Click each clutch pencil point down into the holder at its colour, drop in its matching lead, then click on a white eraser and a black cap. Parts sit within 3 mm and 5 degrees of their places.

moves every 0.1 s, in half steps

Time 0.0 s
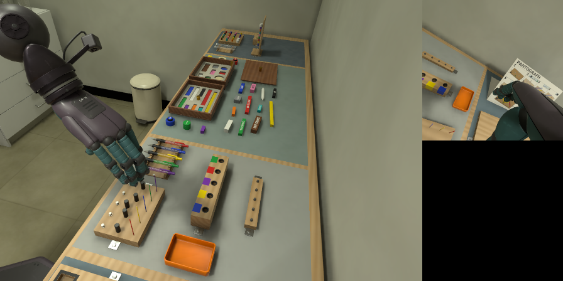C540 R464585340500600500591500458096t515488623i521606624m504606625r487607622l472604602e363486337

R498498498
R498492498
R498480498e500482500
R496460500e498464500
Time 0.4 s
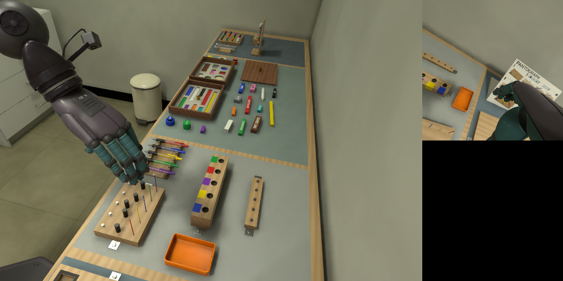C540 R464583339499600499591500458096t515488623i521606624m504606625r487607622l472604602e363485337

R496444500e498450500
R496440498e498448498
R498442498e498448498
R498450498e502450500
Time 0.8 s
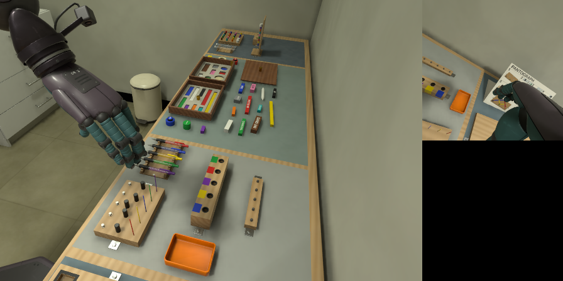C540 R464574339499600499591500457096t515488623i521606624m504606625r487607622l472604602e362476337

R498464500e506454504
hold
hold
hold
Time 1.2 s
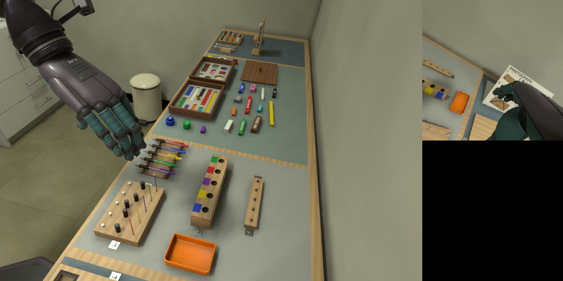C540 R464570340499600500591500458096t515488623i521606624m504606625r487607622l472604602e363470337

hold
R496496498
hold
B500501500
B500507502
B499515504
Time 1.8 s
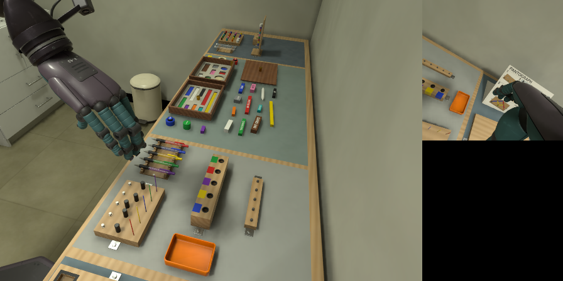C540 R464569340500600500591500458096t515488623i521606624m504606625r487607622l472604602e363470338

B498525507
B498534509
B498543511
B497550512
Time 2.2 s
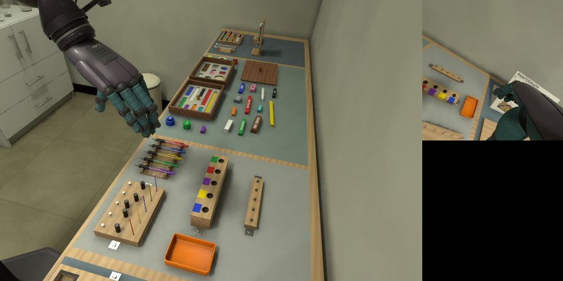C540 R468569356500600500592500460096t515488623i521606624m504606625r487607622l472604602e368470351

B496555514
B496559515
B496563516
B496566517
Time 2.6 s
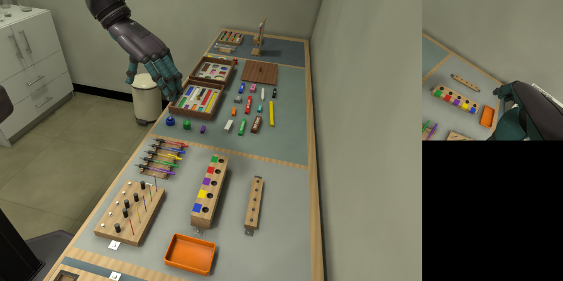C540 R476569386500600500593500464096t515488623i521606624m504606625r487607622l472604602e376470376

B495567518
B495567517
B496565516
B496562516
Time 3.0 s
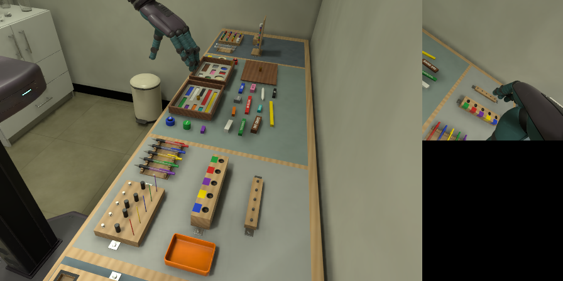C540 R484569420500600499595500469096t515488623i521606624m504606625r487607622l472604602e384470405

B496558515
B497553514
B498546512
B498538510
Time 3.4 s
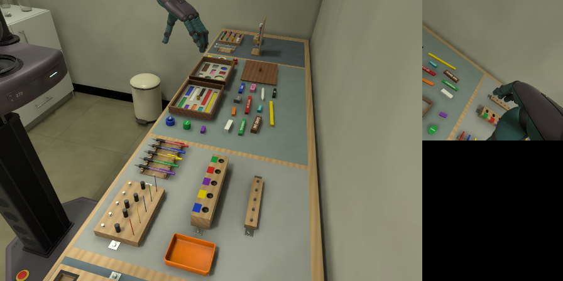C540 R489569448500600499596500473096t515488623i521606624m504606625r487607622l472604602e390470429

B498530508
B499522506
B499513503
hold
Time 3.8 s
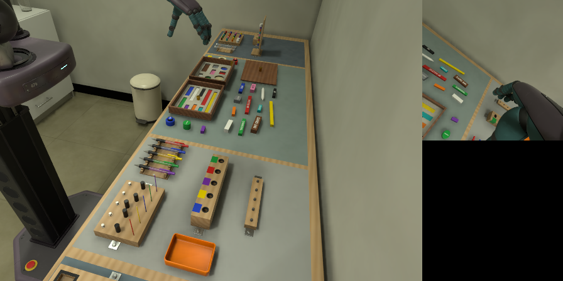C540 R490569460500600499597500474096t515488623i521606624m504606625r487607622l472604602e392470439

hold
hold
hold
hold
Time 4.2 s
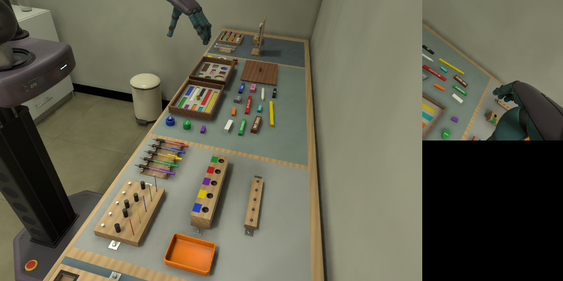C540 R490569460500600500597500474096t515488623i521606624m504606625r487607622l472604602e392470439

hold
hold
hold
hold
Ri498500500m500487500r500495501
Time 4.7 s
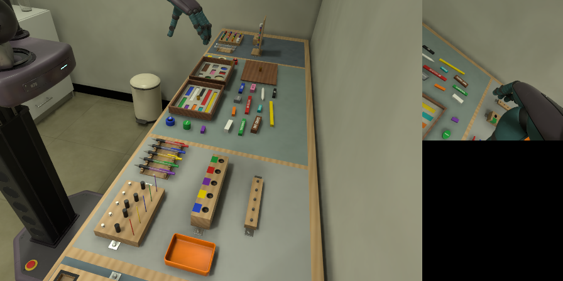C540 R490569460500600499597500474096t515488623i521606624m504606625r487607622l472604602e392470439

Ri496500500m500461491r500472499l501485506
Ri495500500m501444468r501440477l505454502
Rm502455454r502442452l507437477
Ri498500500m502478461r505468448l506454454
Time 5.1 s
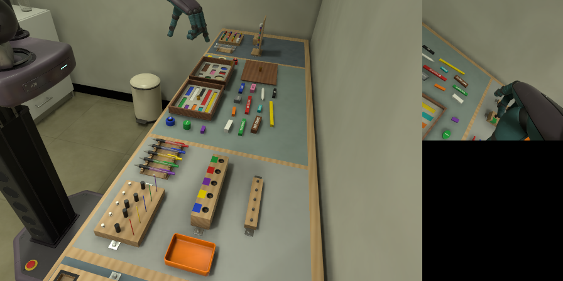C540 R490569460500600499597500474073t515488623i516604624m505549595r488547598l474556603e392470440

Rr502494469l504483458
Rr500500489l501499481
Rm500500498l500502495
Rr500500499l500501497
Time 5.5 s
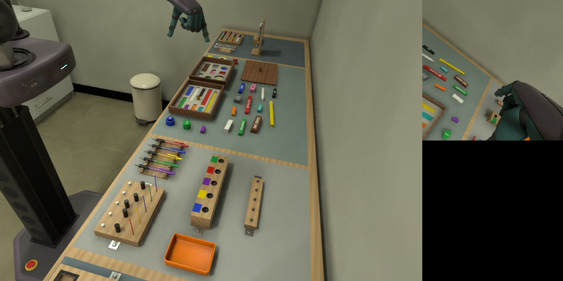C540 R490569460500600499597500474072t515488623i515605624m506544575r490540567l478539562e392470440

R496502500502500500500r500500499l501500498
R494508501506502501500l501500499
R492516503510506503500
R489522505516510504500
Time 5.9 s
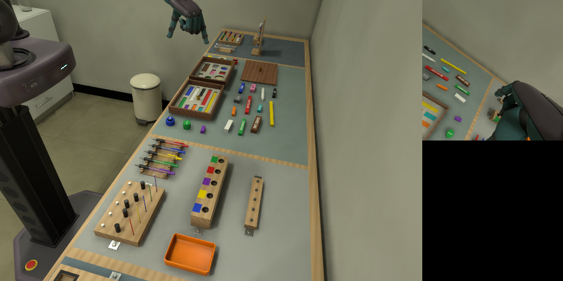C540 R490571461499600503596502472072t515488623i515606624m506544575r490540566l479539560e392470440

R487530507521512506500
R485536508527516507500e510504505
R485540508532520505500e511504507
R485540506536526504500e513506507
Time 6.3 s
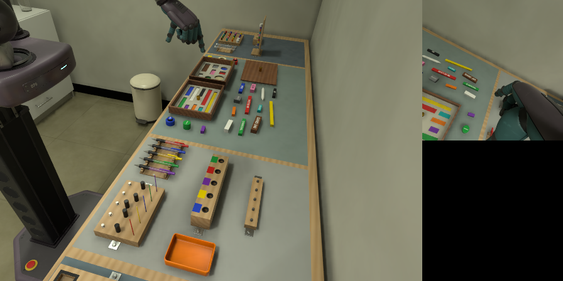C540 R488578463496598520593511464072t515488623i515606624m506544575r490540566l479539560e394471440

R486542502538530504500e518506504
R490544499542536503500e520506504
R495544491542542501500e524508505
R500542482542550499500e524510505
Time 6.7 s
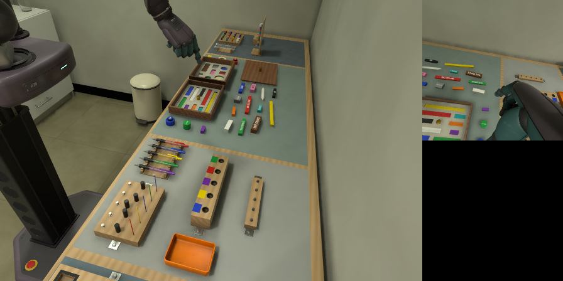C540 R487586464502590544582524448072t515488623i515606624m506544575r490540566l479539560e398472441

R502540468543556497500e526510503
R505538452541562494500e526510503
R507538434537568492500
R507536416531574489500
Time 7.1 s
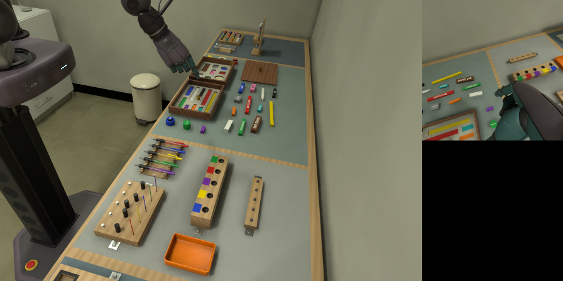C540 R489592456525576560559537428072t515488623i515606624m506544575r490540566l479539560e402474441

R507534400526578485500e532514504
R506532390516576482500e534516504
R507528384506574481500e540520500
R509526384496568481500e544524499
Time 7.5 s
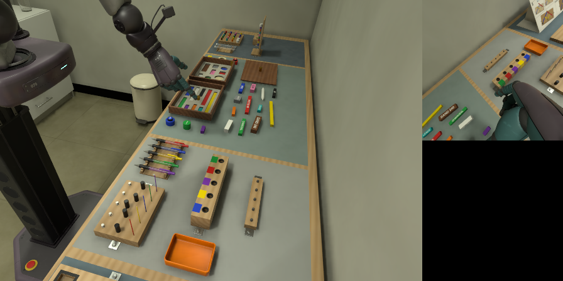C540 R492597437559566547526540412072t515488623i515606624m506544575r490540566l479539560e408477441

R516522393484558482500e553528496
R524520410473548487500e559534490
R532520433464538494500e566540481
R533526455461532506500e571546474
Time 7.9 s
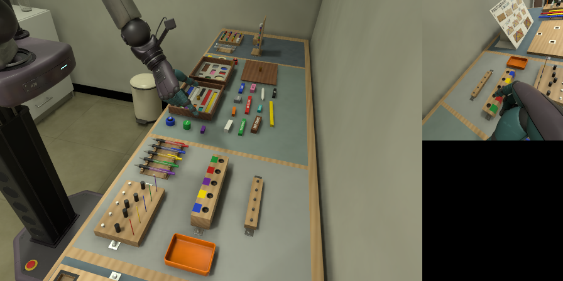C540 R498601421573567517502523403072t515488623i515606624m506544575r490540566l479539560e418482439

R527532475462526518500e570550465
R513536489466522531500e565550461
R498540502474520539500e559550458
R483542510483520546500e553548458
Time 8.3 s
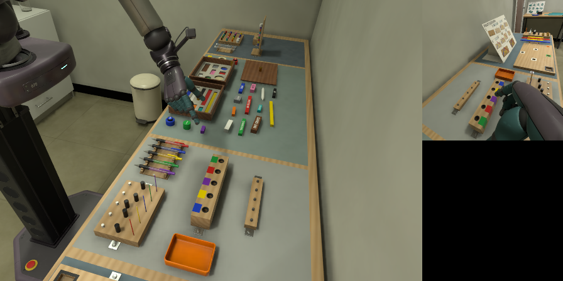C540 R500608418560580493486502401072t515488623i515606624m506544575r490540566l479539560e430491433

R472542517490518553500e547548457
R463540522498516556500e541546456
R457534529506514557500e535544458
R454528533510510555500e531540459
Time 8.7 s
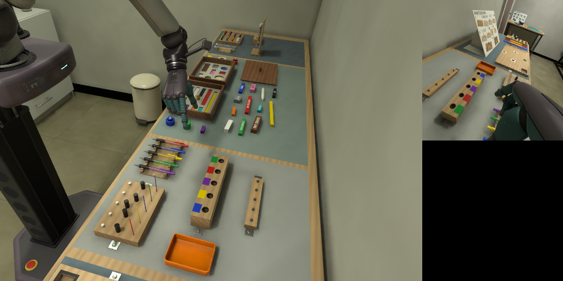C540 R492616423529595488477495403072t515488623i515606624m506544575r490540566l479539560e437499425

R454520535514508552500e526536463
R458514536517506548500e522532466
R462508534517504542500e517530470
R468504531516502534500
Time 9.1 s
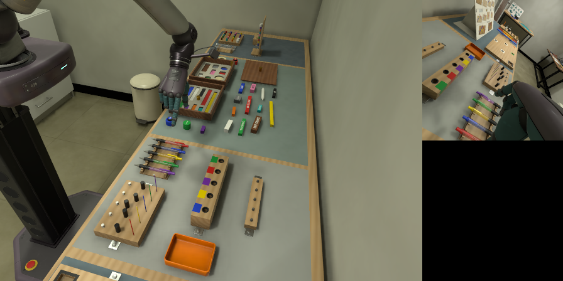C540 R484619429500600497475497403072t515488623i515606624m506544575r490540566l479539560e441505419

R475500525515502526500
R482500516512502519500
R489498509
hold
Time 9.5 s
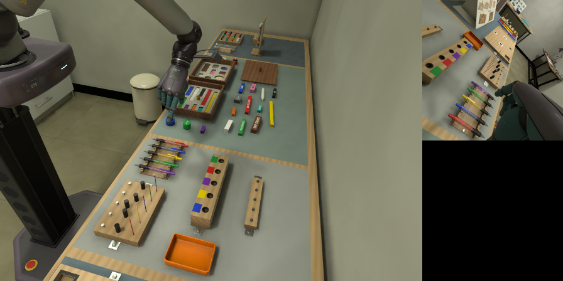C540 R481619433489599503474500403072t515488623i515606624m506544575r490540566l479539560e442507416

R496498500
R496498500500500500500
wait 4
R496498498
hold
R496498496
hold
hold
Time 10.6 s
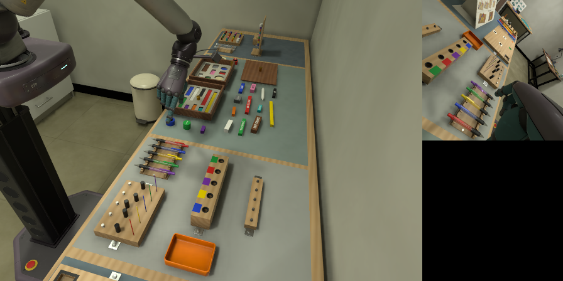C540 R481619432489599503474500403072t515488623i515606624m506544575r490540566l479539560e442507416

hold
R498518498502500504500t500502501i500498501
R498538498503500510500t500512501i500489501
R498556498504500515500i500488501
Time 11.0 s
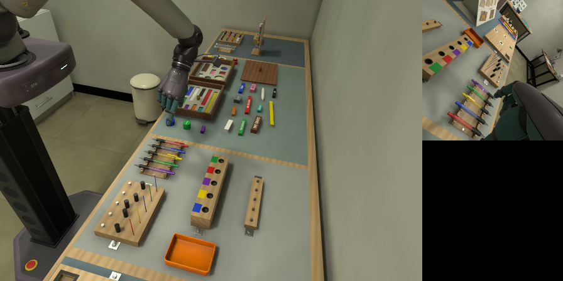C540 R481623432485599504474500403062t515493624i515597626m506544575r490540566l479539560e444509416

R500562498504500515500t500513501i500487500
R500564498504498515500i500488500
R500564496504498515500t500506498i500486500
R500562496504498515500t500509499i500487500
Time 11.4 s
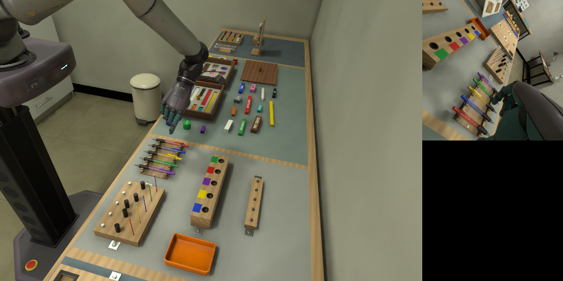C540 R481634432476597506475500403041t515506624i515581625m506544575r490540566l479539560e449520416

R500562496504500515500t500511500i500488500
R500558498504500515500t500512500i500488500
R498552498503500512500t500510500i500489500
R498534498t500509500i500495500
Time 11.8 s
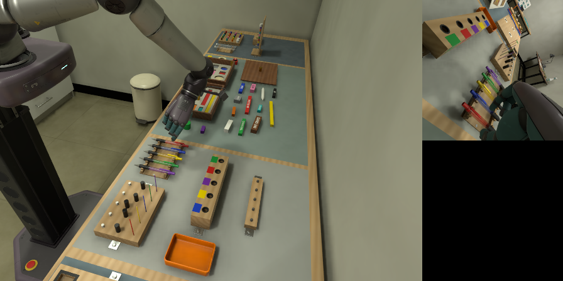C540 R481644432467594508475500403021t515519624i516567625m506544574r490540566l479539560e453531417

Rt500509500i500495500
Rt500510500
Rt501506499i501491498m500500499r500500499l500500499
Rt500503500i500499500m500500499r499500500
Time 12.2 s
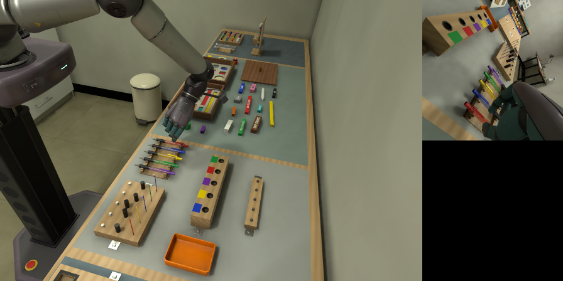C540 R481645432467594508475500403008t516529624i516560624m506544574r490540566l479539560e454533417

Rt500507498i500493498r500500499
Rt501518494i502484494m500500497r500500497l500500498
R498502498t500503500i500498500m500500501r500501500l501500500
R498514498t499494503i498509503r500500501l500500501
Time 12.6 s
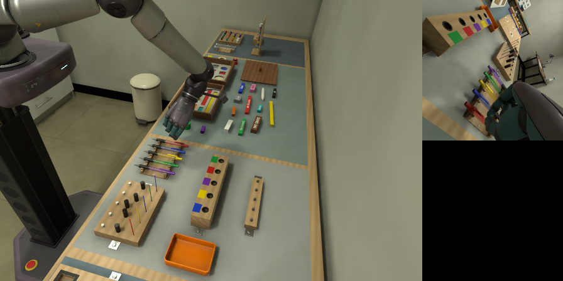C540 R481646432467594508475500403000t516539621i517552622m506544572r490540564l479539558e454533417

R496526498t499491503m500500502r500500502
R496534498
R496534498502500500500i500502500
R498524498
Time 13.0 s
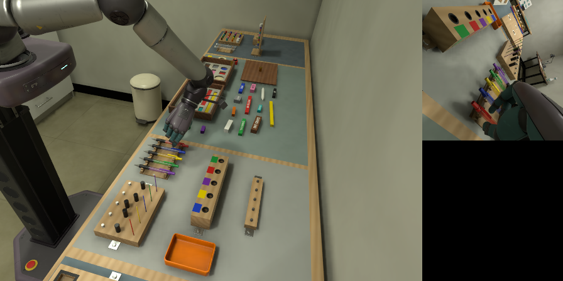C540 R481652432467594509475500403008t515530624i515562625m506544574r490540566l479539560e455537417

hold
hold
Rt500505500i500496500
hold
